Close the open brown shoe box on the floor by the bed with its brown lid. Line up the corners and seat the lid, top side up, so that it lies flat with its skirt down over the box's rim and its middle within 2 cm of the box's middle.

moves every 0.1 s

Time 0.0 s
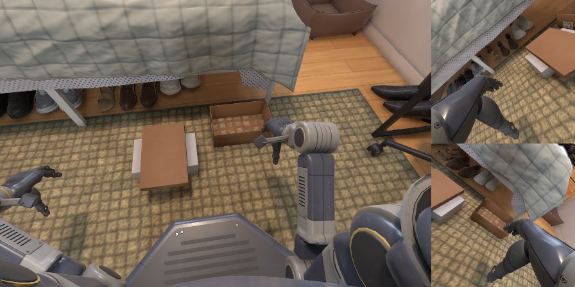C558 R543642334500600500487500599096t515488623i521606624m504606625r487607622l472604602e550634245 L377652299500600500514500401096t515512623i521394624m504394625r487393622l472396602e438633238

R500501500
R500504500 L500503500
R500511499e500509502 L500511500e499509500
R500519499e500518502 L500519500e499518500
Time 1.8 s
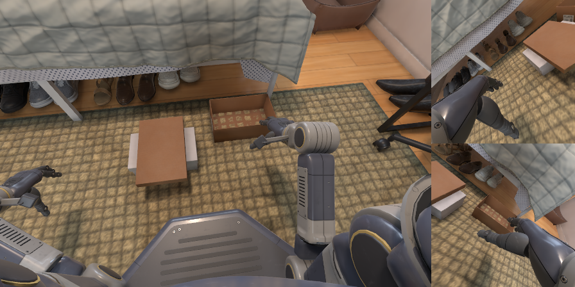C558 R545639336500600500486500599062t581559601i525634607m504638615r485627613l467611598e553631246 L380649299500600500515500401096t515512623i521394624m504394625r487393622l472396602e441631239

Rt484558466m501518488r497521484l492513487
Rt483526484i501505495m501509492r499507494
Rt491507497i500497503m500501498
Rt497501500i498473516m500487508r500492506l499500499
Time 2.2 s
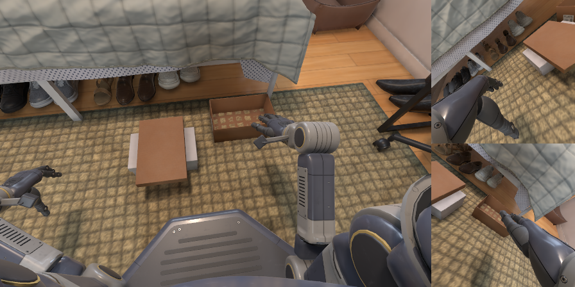C558 R545639336500600500486500599030t561600577i526640601m504651604r483640602l461619590e553631246 L380649299500600500515500401096t515512623i521394624m504394625r487393622l472396602e441631239

Rt501498502i497452513m500459516r502472513l501489506
Rt502497503i497448503m500442508r503451509l505469508
Rt505496502i498463493m500453499r503450498l506458502
Rt503497502m500474494r502467493l505465495
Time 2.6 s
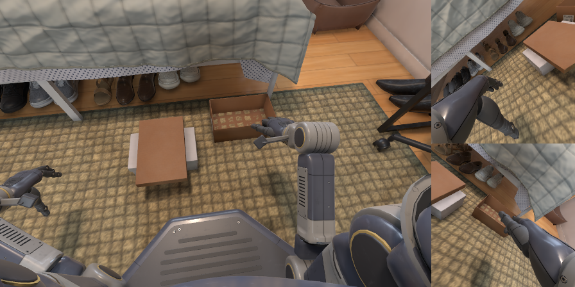C558 R545639336500600500486500599000t563597579i523583607m504591615r486587610l467582598e553631246 L380649299500600500515500401096t515512623i521394624m504394625r487393622l472396602e441631239

Ri500494496
Rm500495497r500495497
Ri500493496m500489494r500490495l501491494
R497501498499502500500i500487493m500484490r501485491l502487491
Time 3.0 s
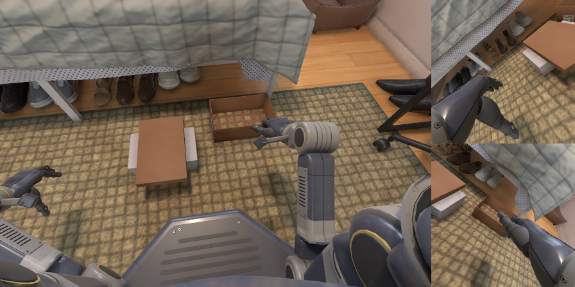C558 R545639336500600499486501599000t564596580i523577603m504580609r487575604l469567591e553631246 L380649299500600500515500401096t515512623i521394624m504394625r487393622l472396602e441631239

R493502497497505500500i500487493m500486492r501487492
R487505495493509500500i500497498m500497498r500497498l500497498
R480509492490514500500i500497498m500497498r500497498l500498498
R473512490487518500500
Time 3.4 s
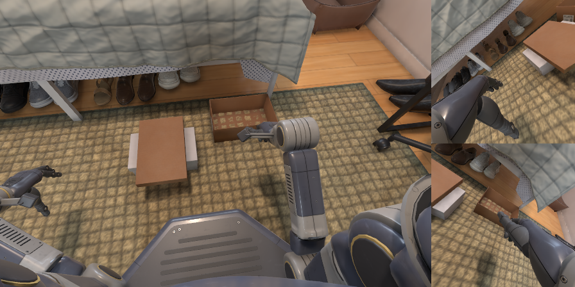C558 R538642332499599487503513599000t565596580i523568598m504571604r487566599l470559585e553631249 L380649299500600500515500401096t515512623i521394624m504394625r487393622l472396602e441631239

R469515489485521501500
R467517489484523503500
R466519490484523505500
R466521491485522506500
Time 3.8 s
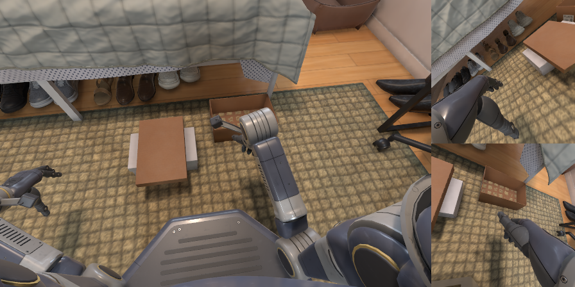C558 R522649327486593466534537587000t565596580i523566597m504569602r488564597l470558584e551631259 L380649299500600500515500401096t515512623i521394624m504394625r487393622l472396602e441631239

R466523492485522507500
R466524494486523509500
R467525495487523510500
R469527497488522511500
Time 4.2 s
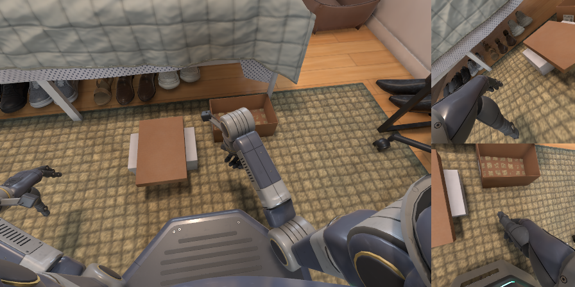C558 R507660324461581456553559561000t565596580i523566597m504569602r488564597l470558584e547630264 L380649299500600500515500401096t515512623i521394624m504394625r487393622l472396602e441631239

R470528498489523512500
R471528499490523513500
R473528501491523513500
R476529503492523514500
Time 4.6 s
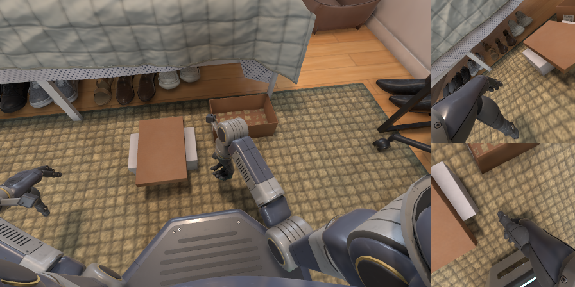C558 R493671324433564463556577530000t565596580i523566597m504569602r488564597l470558584e546630264 L380649299500600500515500401096t515512623i521394624m504394625r487393622l472396602e441631239

R478530504494522515500
R481529505495522515500
R483528506496523516500
R486526506498522515500
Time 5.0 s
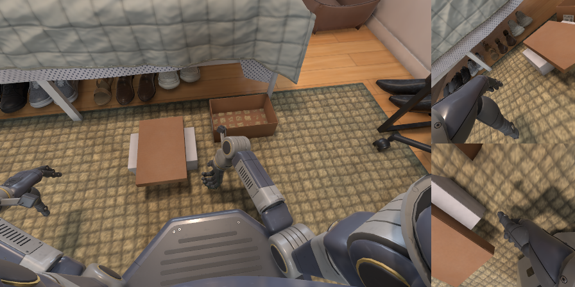C558 R483683327411543486542590506000t565596580i523566597m504569602r488564597l470558584e547631261 L380649299500600500515500401096t515512623i521394624m504394625r487393622l472396602e441631239

R490524506500520514500
R493524505500514510500
R495524503501508505500
R496519501501504502500
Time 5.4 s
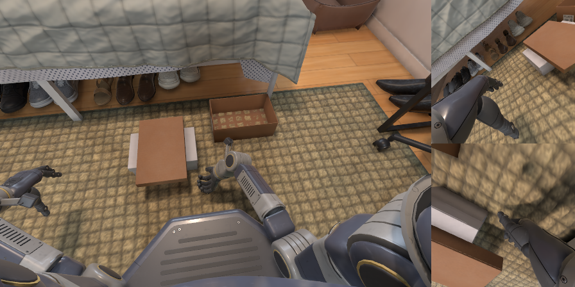C558 R480693329405531503531595499000t565596580i523566597m504569602r488564597l470558584e548631258 L380649299500600500515500401096t515512623i521394624m504394625r487393622l472396602e441631239

R497513500
R498507500
hold
hold
hold
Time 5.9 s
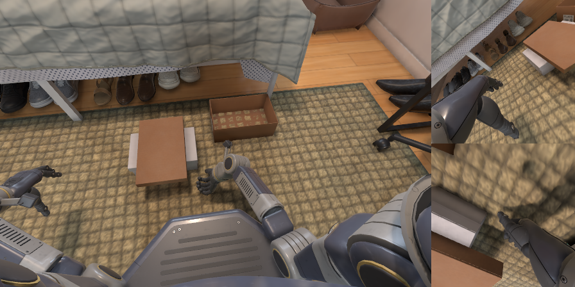C558 R479695329405531503531595499000t565596580i523566597m504569602r488564597l470558584e548631258 L380649299500600500515500401096t515512623i521394624m504394625r487393622l472396602e441631239

Ri500494502
hold
Ri500494502
Ri499494502
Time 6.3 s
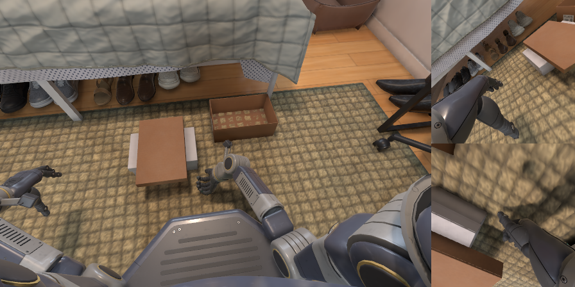C558 R479695329405531503531595499000t565596580i523560599m504569602r488564597l470558584e548631258 L380649299500600500515500401096t515512623i521394624m504394625r487393622l472396602e441631239

Ri499494501
Ri499494501
Ri499494501
Ri499494501
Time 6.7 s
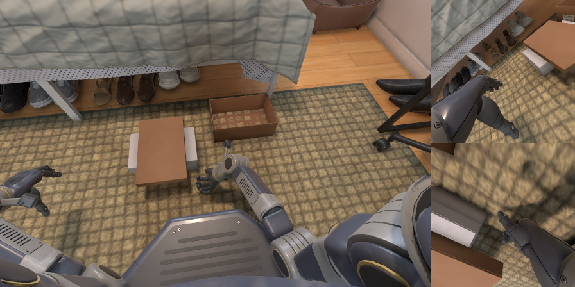C558 R479695329405531503531595499000t565596580i522552601m504569602r488564597l470558584e548631258 L380649299500600500515500401096t515512623i521394624m504394625r487393622l472396602e441631239

Ri499494501
Ri500494500
Ri500494500
Ri499494500
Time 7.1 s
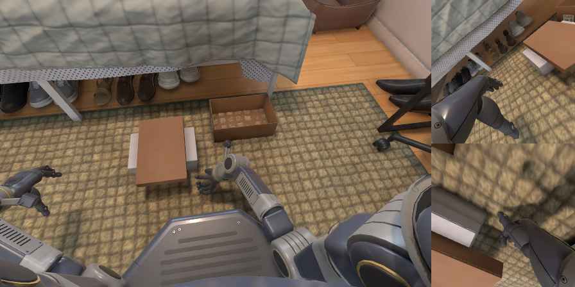C558 R479695329405531503531595499000t565596580i521545602m504569602r488564597l470558584e548631258 L380649299500600500515500401096t515512623i521394624m504394625r487393622l472396602e441631239

Ri499494500
R498502500i499494499
R495504500i499494499
R490505499i500494499
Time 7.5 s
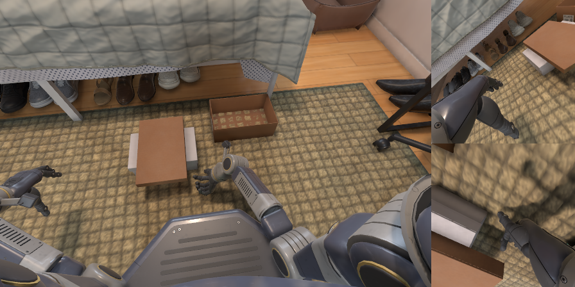C558 R477696329405531503531595499000t565596580i520538601m504569602r488564597l470558584e548631259 L380649299500600500515500401096t515512623i521394624m504394625r487393622l472396602e441631239

R487505498i500494499
R485504498i500496501
R484502497i500499502
R485497497i500501504
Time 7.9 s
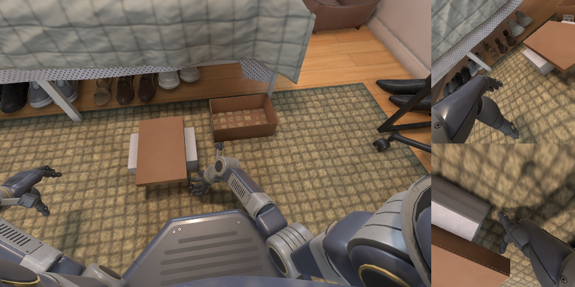C558 R471697328405531503531595499000t565596580i520533603m504569602r488564597l470558584e546631261 L380649299500600500515500401096t515512623i521394624m504394625r487393622l472396602e441631239

R488492498i500502504
R493488498i500501504
R499486497
R502491492i500500501
